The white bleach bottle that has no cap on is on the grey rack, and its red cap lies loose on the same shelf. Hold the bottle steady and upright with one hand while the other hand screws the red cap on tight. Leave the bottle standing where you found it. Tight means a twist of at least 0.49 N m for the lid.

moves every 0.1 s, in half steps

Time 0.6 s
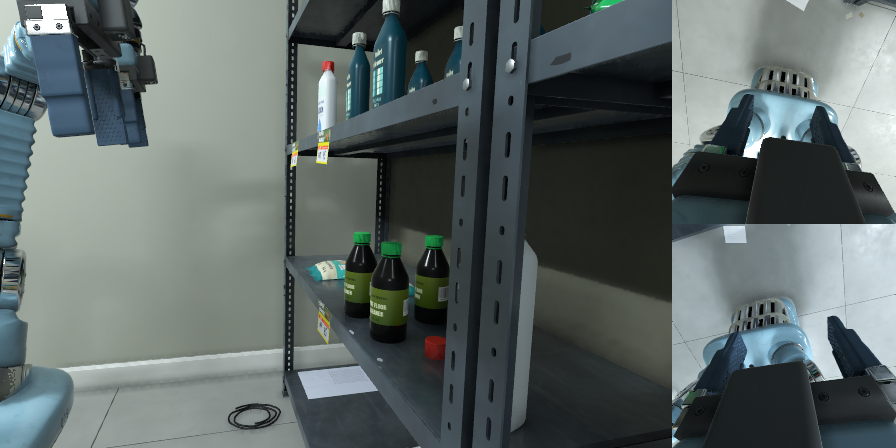C506 R447494350516599503520500402094e379466303 L426492413516599506530501405066e353463447

R555532525507514464500 L556566521511494464500
R557532526505514462500 L563568521512494462500
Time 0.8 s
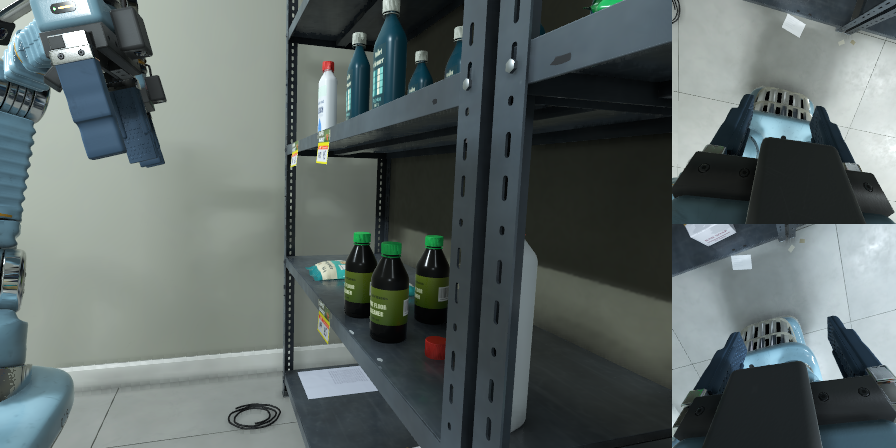C506 R453498352529596504515500401094e377466303 L432499415528595511532501405066e351464450

R559530526506514460500 L569572521512492462500
R560528524506514460500 L575572521511492464500
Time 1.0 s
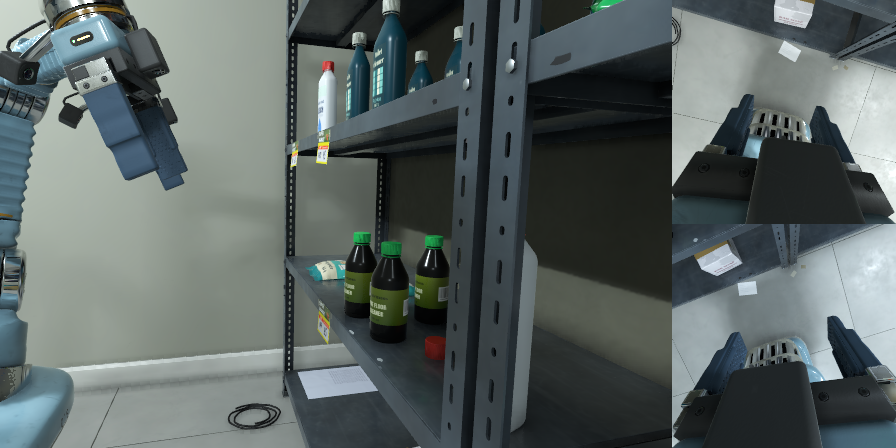C506 R459501355542591504510500400094e375466302 L440507417540590515535500406066e349464451

R563526521503514461500 L580572518513494464500
R566526518501514461500 L587570518512494466500
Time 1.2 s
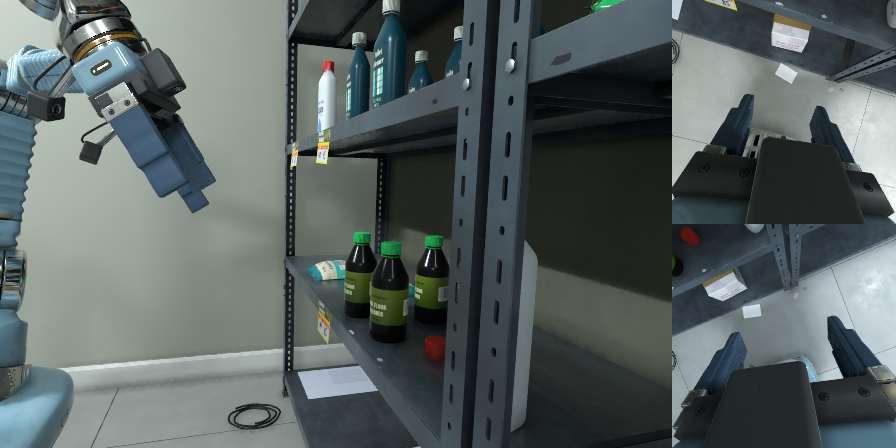C506 R466504357554584502504499400094e375466303 L448515419550584521537501407066e351464451

R564526517501512461500 L587566516511494470500
R564524515501510461500 L590564515511494472500
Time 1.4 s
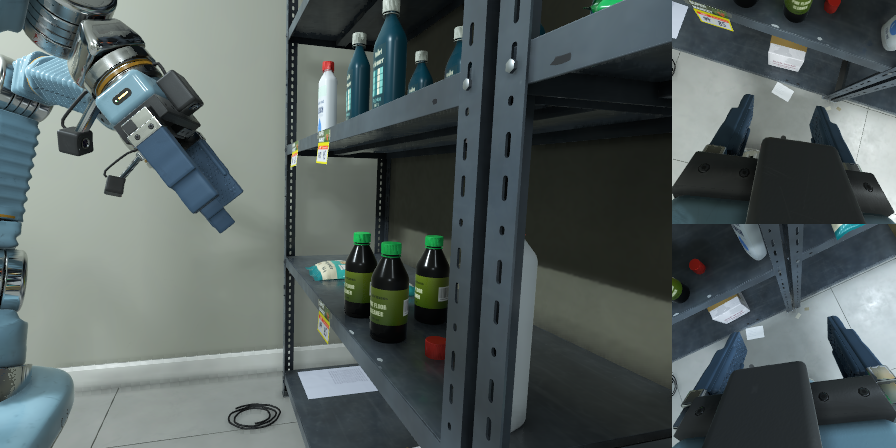C506 R471507358563578500501499400094e376466304 L456520420556579524539500408066e354463447

R565522513499510460500 L592562513510496474500
R565522511499510460500 L595560510509496478500
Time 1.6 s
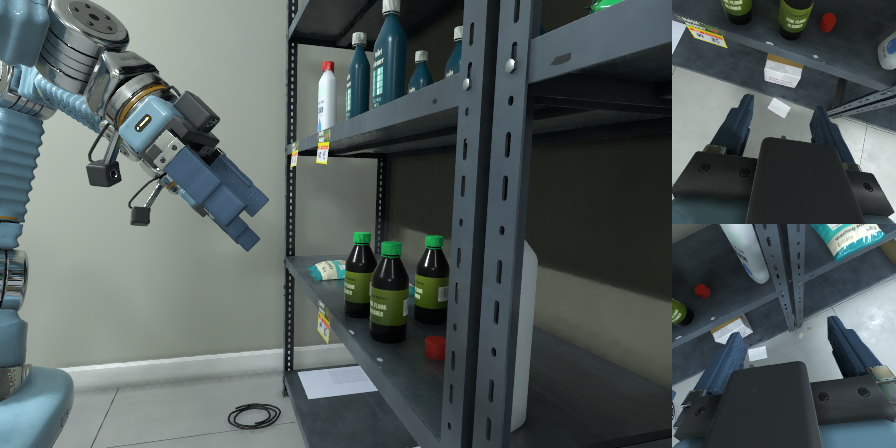C506 R480510360575566496496499400094e379465305 L468529422564571529541500409066e360463442

R565520511499510460500 L597558510508496481500e575506431
R565518507498510458500 L598554509507498483500
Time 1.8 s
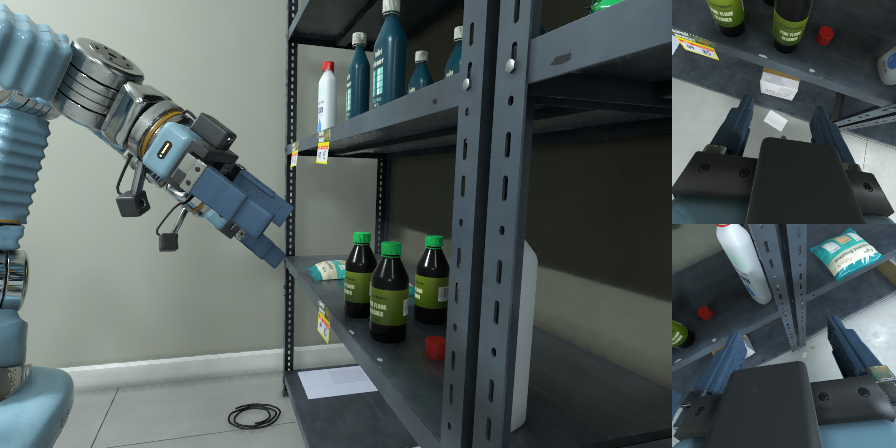C506 R487513361583555493492500400094e383465306 L478535423568567532542500409066e368464435

R566516503496508457500 L600552507506498487500
R563514500497508461500 L600548507503498489500
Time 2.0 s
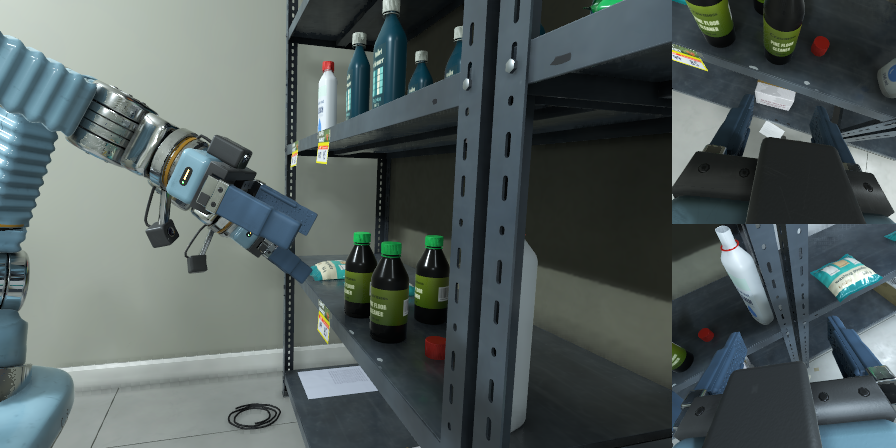C506 R494515361590542490489499401094e390465308 L489541423570563533543500410066e377466428

R559512497496506463500 L603546506503498490500
R546508499497504470500 L601544503
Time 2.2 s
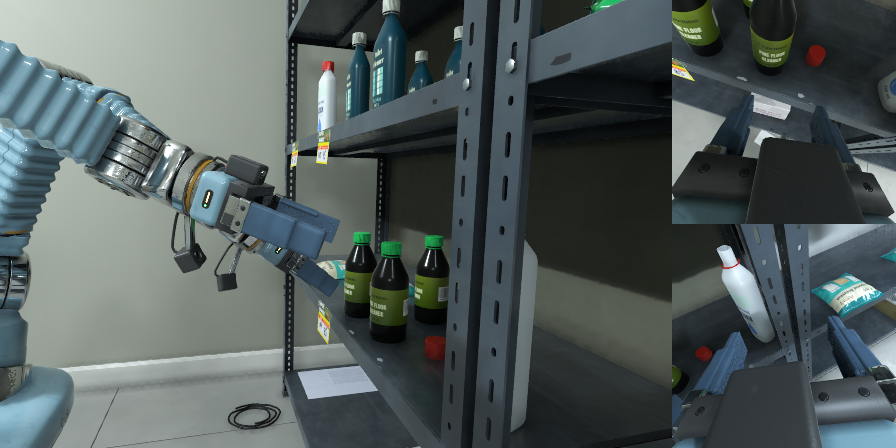C506 R500516360594531487487500401094e397466310 L499546424571561534543500410066e387470423

R532506499496504478500 L604544502501500496500
R517500499498502487500 L604542502
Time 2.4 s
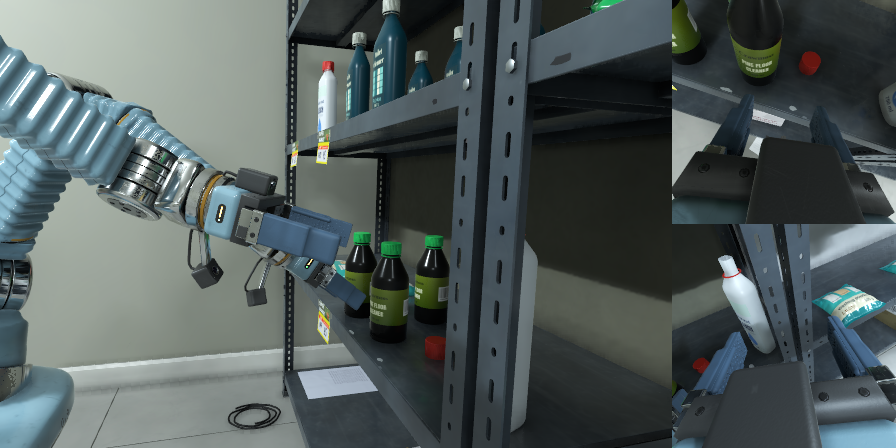C506 R503517360596524486486500401094e402467312 L510551424571561535543500410066e396476419

R505498497500500494500 L604540502500502500500
R500496500 L602536501498502501500
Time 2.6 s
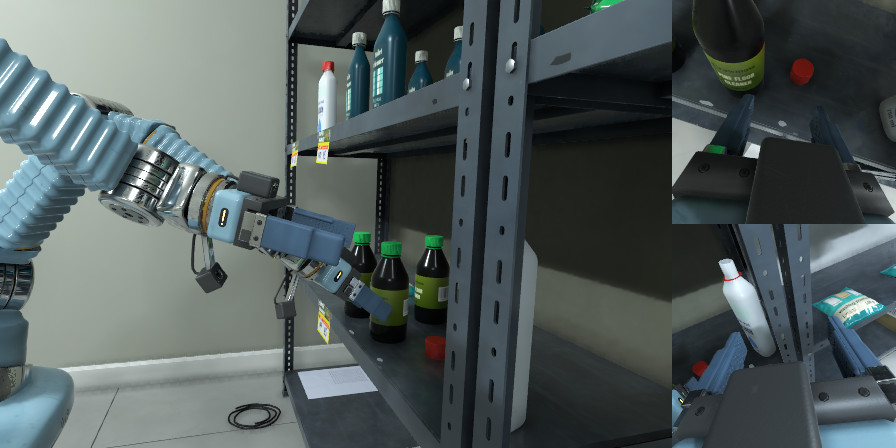C506 R504517360596523486486500401094e403468312 L521556424571562534543500410066e405483418

L595532504497502503500
L577524502497502503500
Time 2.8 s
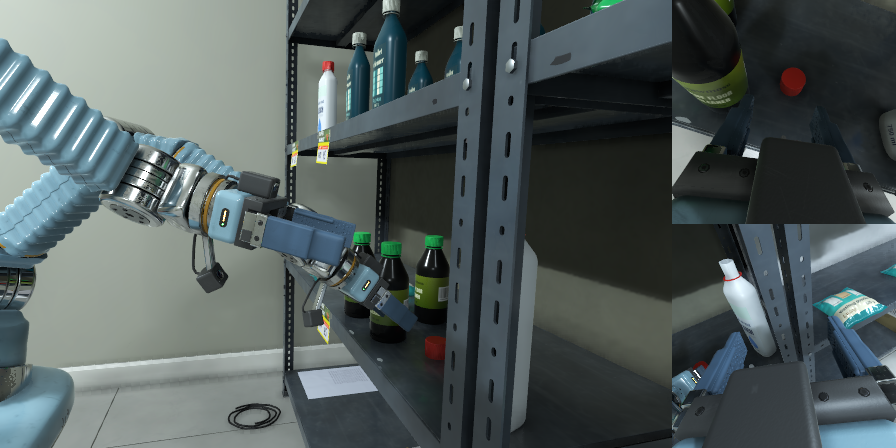C506 R504517360596523486486500401094e403468312 L530559424570563533543500410066e414491419

L556516502497502503500
L531508501
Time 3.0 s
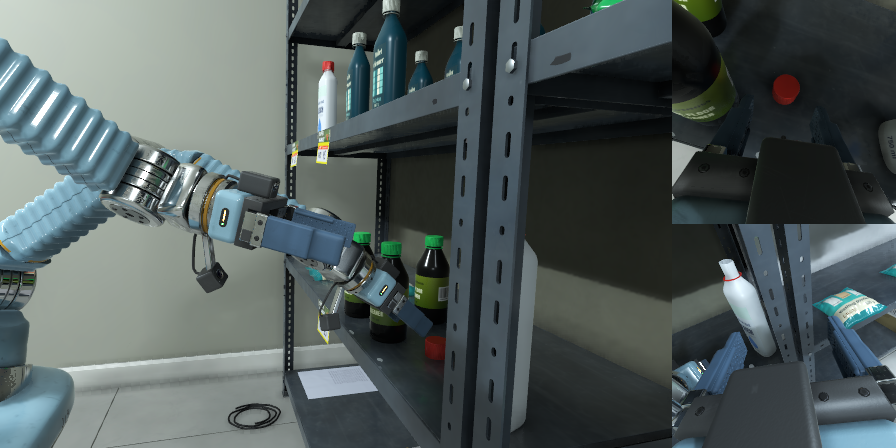C506 R504517360596523486486500401094e403468312 L536561424569565532542500409066e419498421

L512502502
hold
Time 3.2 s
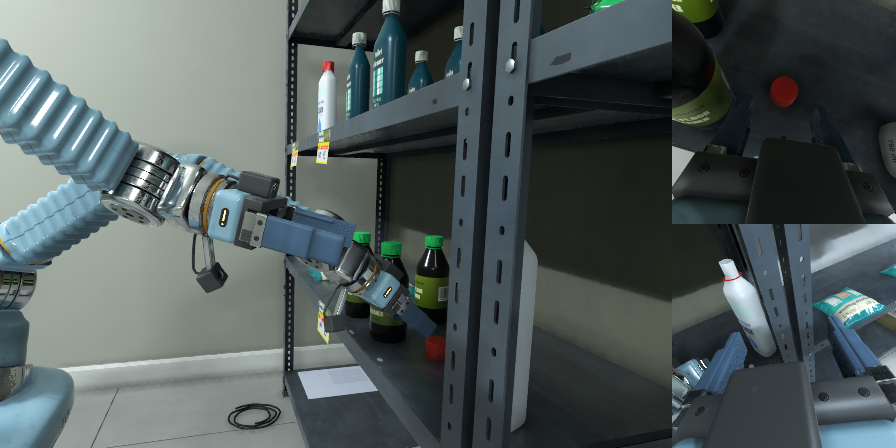C506 R504517360596523486486500401094e403468312 L536561424570564532542500409066e420499421

hold
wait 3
R496494501 L498492501
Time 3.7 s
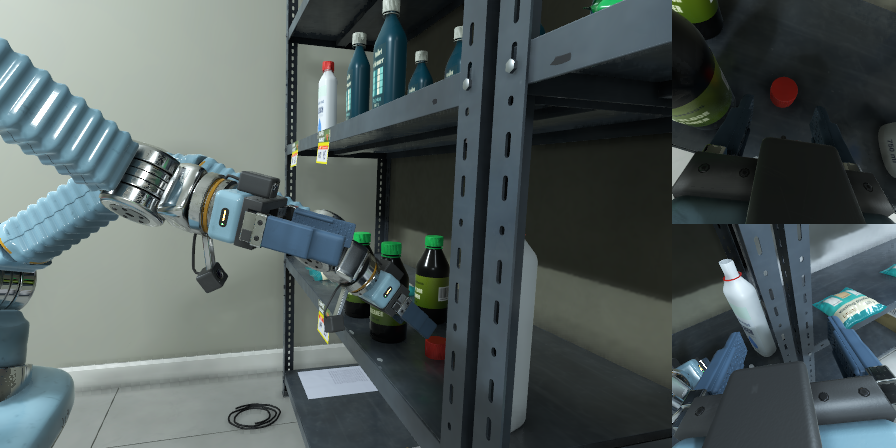C506 R504517360596523486486500401094e403468312 L536561424570564532542500409066e420499421

hold
L498494499
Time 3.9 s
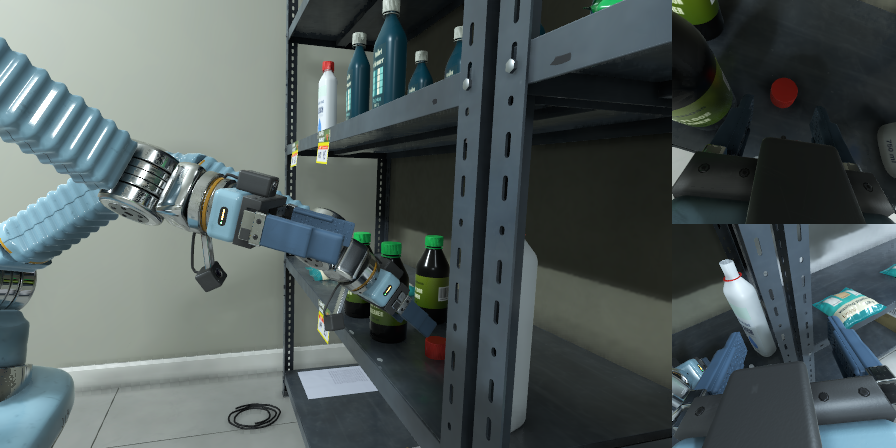C506 R504517360596523486486500401094e403468312 L536561424570564532542500409066e420499421

hold
hold
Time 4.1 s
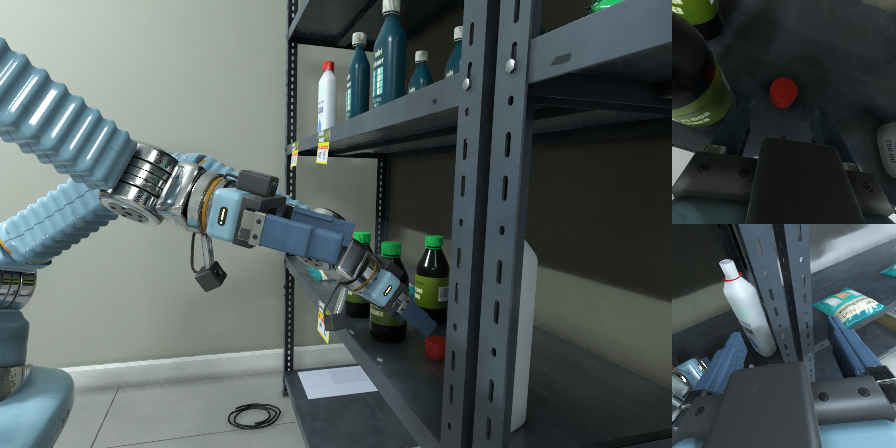C506 R504517360596523486486500401094e403468312 L536561424570564532542500409066e420499421

L512510508
L529526515
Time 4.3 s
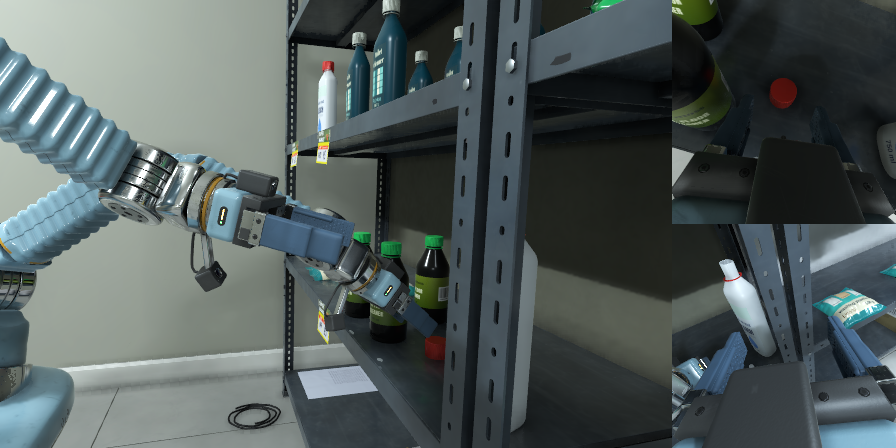C506 R504517360596523486486500401094e403468312 L537562425570564532542500409066e421500421

L544540522500502500500
L550544521
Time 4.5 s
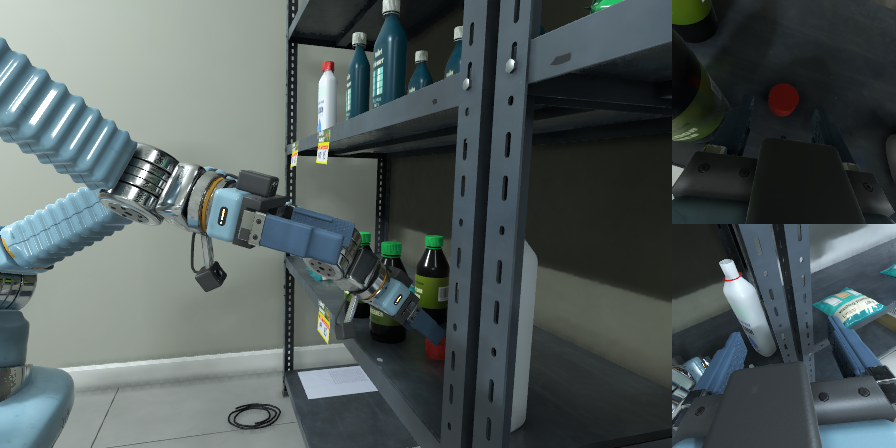C506 R504517360596523486486500401094e403468312 L542566427570565532542500409066e425507422

L540540520
L525530514
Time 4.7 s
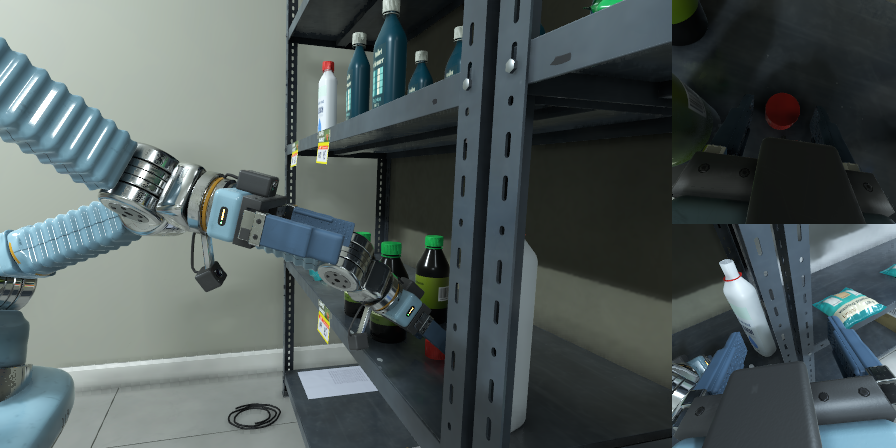C506 R504517360596523486486500401094e403468312 L547571429569565531541500409066e429514423

L512514508
hold
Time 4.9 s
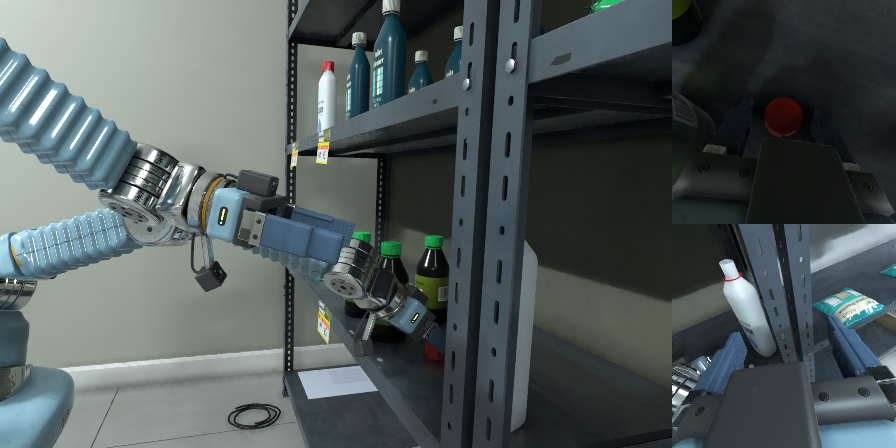C506 R504517360596523486486500401094e403468312 L548573430570564531541500409066e430518423

hold
L498496501500500500460
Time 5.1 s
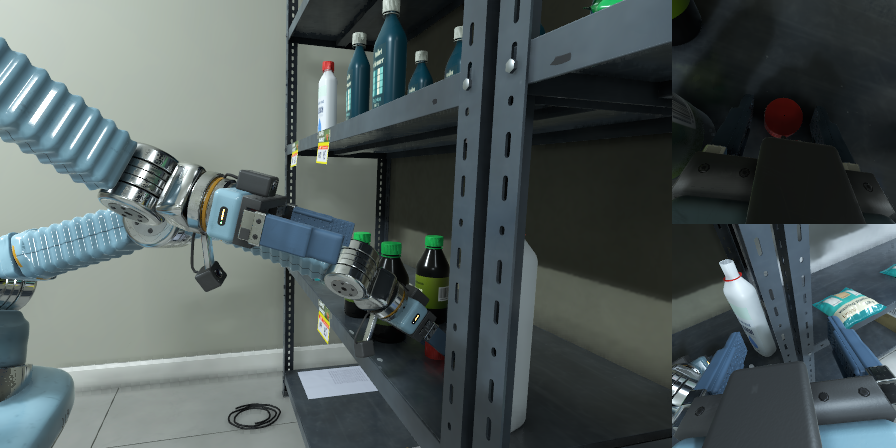C506 R504517360596523486486500401094e403468312 L549573430570564531541500409066e430518423

L498496501500500500460
L498496499500500500460
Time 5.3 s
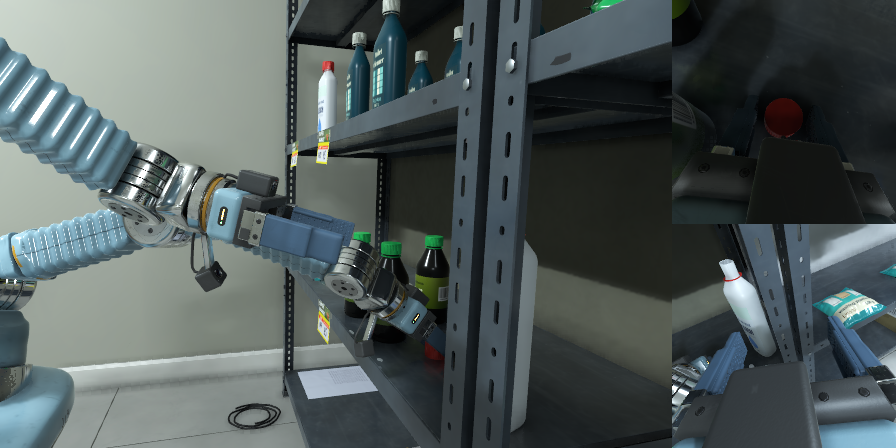C506 R504517360596523486486500401094e403468312 L548573430570564531541500409049e430518423

L498496499500500500460
L498496499500500500461
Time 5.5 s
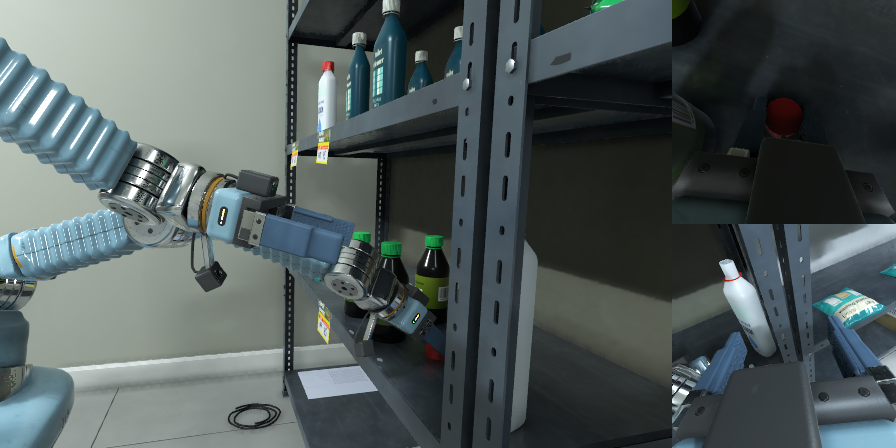C506 R504517360596523486486500401094e403468312 L548573429570565531541500409038e430518423

L498496501
hold
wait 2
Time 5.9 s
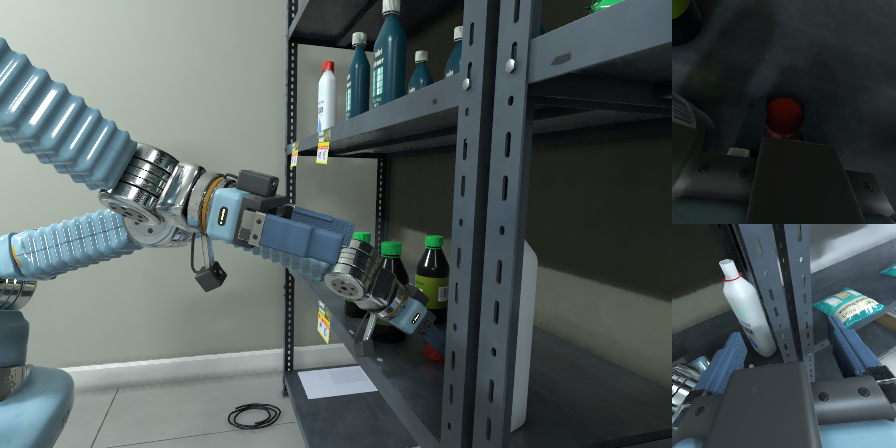C506 R504517360596523486486500401094e403468312 L548573430570565531541500409038e430518423

L490476497
L480452492499502502500
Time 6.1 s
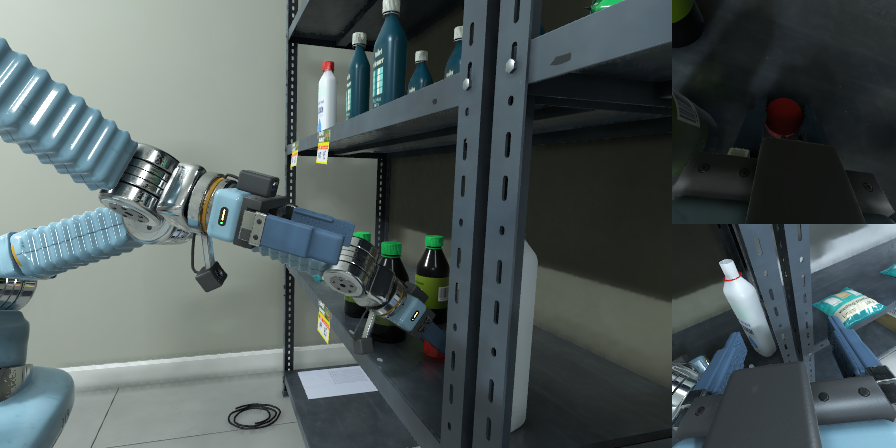C506 R504517360596523486486500401094e403468312 L548572429570564531541500409038e429516423

L464424487496502507500
R499498502 L452412486493504510500
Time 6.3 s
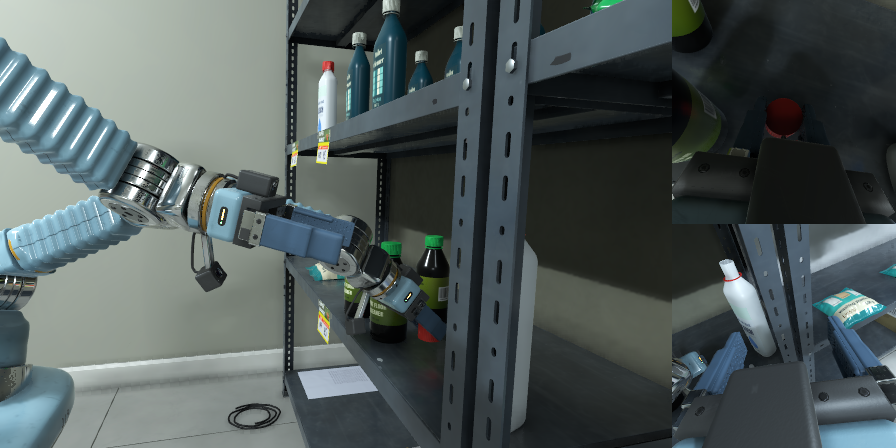C506 R504517360596523486486500401094e403468312 L544562428568567529540500408038e427510424

R509510511499502496500 L442404485492504512500
R522526523499506489500 L435404487492504512500
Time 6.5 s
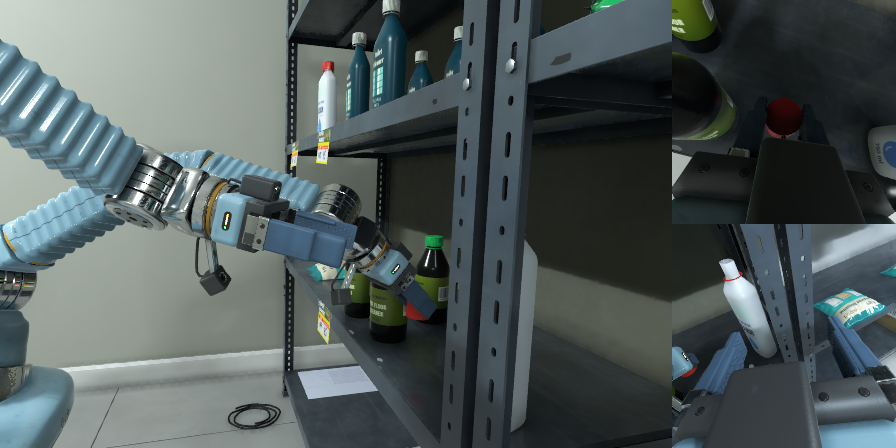C506 R505519362597521485485500401094e405468312 L537553426566570527539499408038e422502426

R537544538496510484500 L428408489492502512500
R546552549496512480500 L423408491493502510500
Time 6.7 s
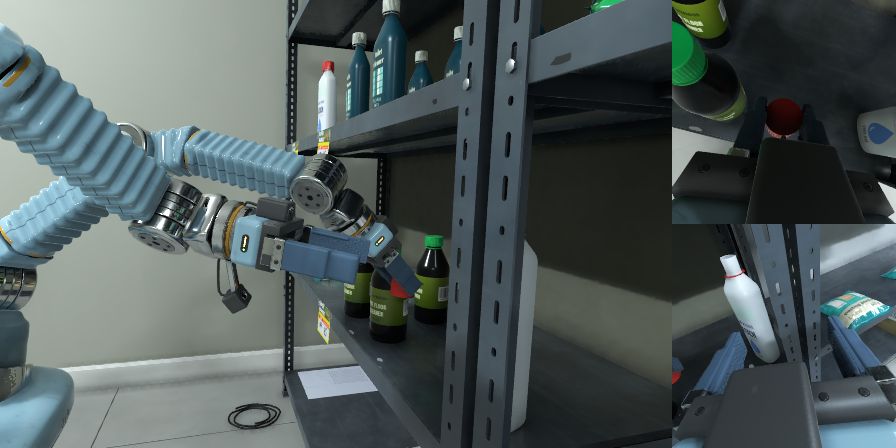C506 R510524366597515481481500402094e415472317 L530543425564573524538497407038e416493429

R552556557496516480500 L419412492493500508500
R554556562496518480500 L416414495493498508500
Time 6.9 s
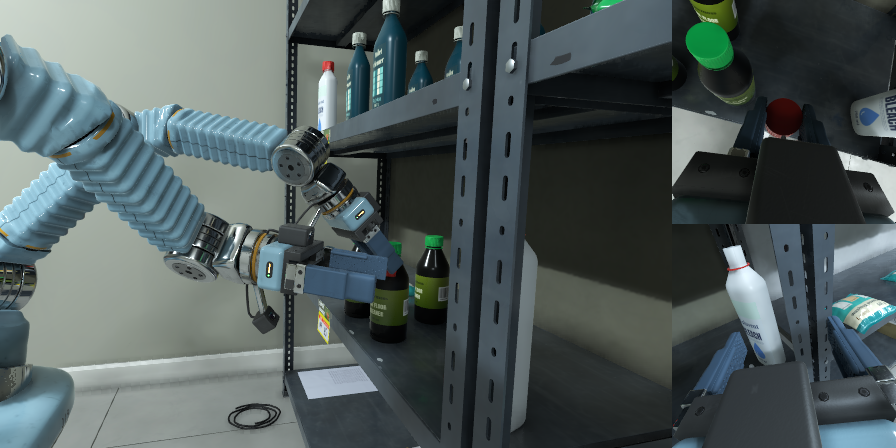C506 R516530372596508474474500403094e427478325 L522534424562575522538496407038e409486431

R554550569495524482500 L411418496494498507500
R556542569494528486500 L409422498494496505500e429448527
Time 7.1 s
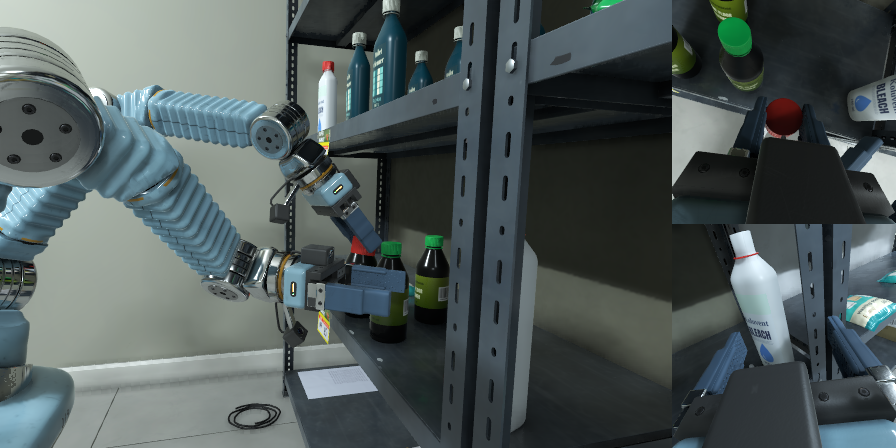C506 R522536379594501465465500406094e438487336 L512526424560577521538495408038e402479434

R555528567495532490500 L407426497496494501500e428454524
R555514559497536495500 L403428496498492499500e423456521
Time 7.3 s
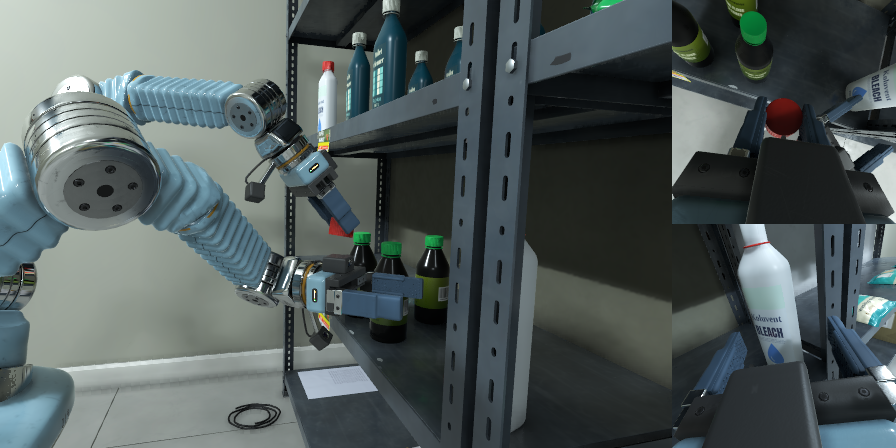C506 R528539386589498454454500411094e444497348 L503519423560577521540493409038e394474437

R551498545499534498500 L400430493499490498500
R543488530502530501500 L398434490499488496500
